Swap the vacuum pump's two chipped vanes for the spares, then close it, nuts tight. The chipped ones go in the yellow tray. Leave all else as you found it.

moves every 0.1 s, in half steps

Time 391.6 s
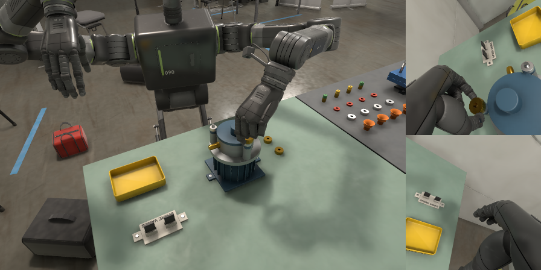C541 R428572388500600500517500401096t515488623i521606624m504606625r487607622l472604602e360564433 L526609373500600500568500574012t514472624i515434625m507457567r491460560l479461554e591575449

L498496502500398500500m500500497r500499497l500499498
L498496502500398500500e482446503
L498496502498400500500
L498496502500392500500t503490498m500499498r499499499l500499499
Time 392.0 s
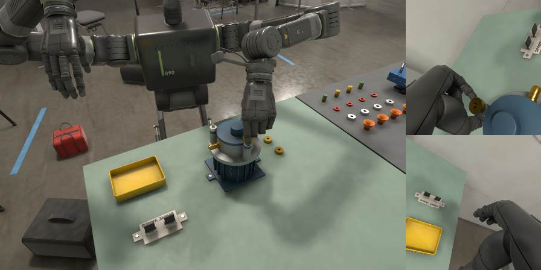C541 R428572388500600500517500401096t515488623i521606624m504606625r487607622l472604602e360564433 L526609373499600500506500600012t514472624i515434625m507457565r491459557l479460552e589566451

L500496502500380498500e432442459
L500496500500374498500
L500496500500372498500m500499499r500499499l500499499e394448442
L500496500502374498500e388460444
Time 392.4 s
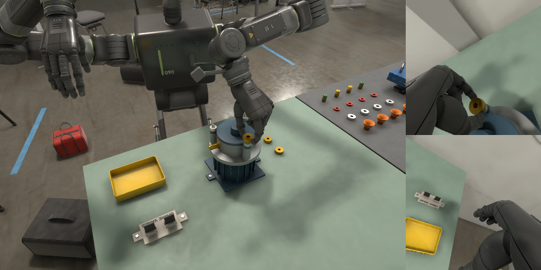C541 R428572388500600500517500401096t515488623i521606624m504606625r487607622l472604602e360564433 L526609373499600499430499571013t514472624i515434625m507455563r490458556l478458551e574556442

L500494502502372498500e382470445
L500494502502372498500e382482449
L500494502500374498500
L502494502500378498500e400510458
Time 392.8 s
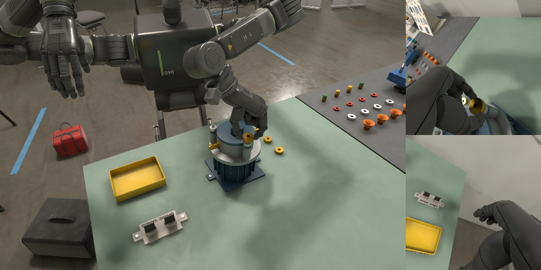C541 R428572388500600500517500401096t515488623i521606624m504606625r487607622l472604602e360564433 L526608373499600499400499493013t514472624i515434625m507455562r490458556l478458551e553552434

L502498502502380498500e395508468
L500494502502410500500e417500483
L500492502500452500500
hold
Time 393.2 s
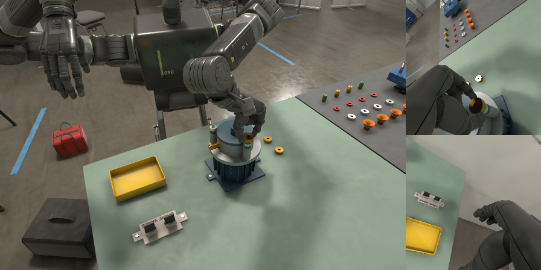C541 R428572388500600500517500401096t515488623i521606624m504606625r487607622l472604602e360564433 L526608373500600499416500446013t515472624i515434625m507455562r490458556l478458551e539553430

hold
hold
hold
L500494502500504500500
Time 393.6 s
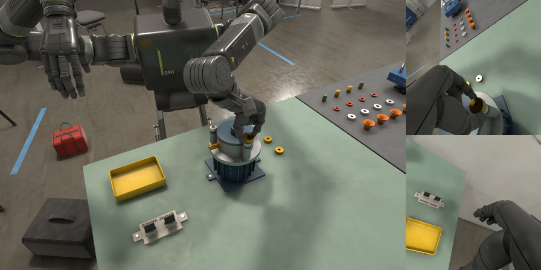C541 R428572388500600500517500401096t515488623i521606624m504606625r487607622l472604602e360564433 L526608373500600500416500446013t515472624i515434625m507455562r490458556l478458551e538553429

L502482502500520500500
L504470504500542500500e511466522
L516460509500574500500e538444544
L531458515500600500500e572436563
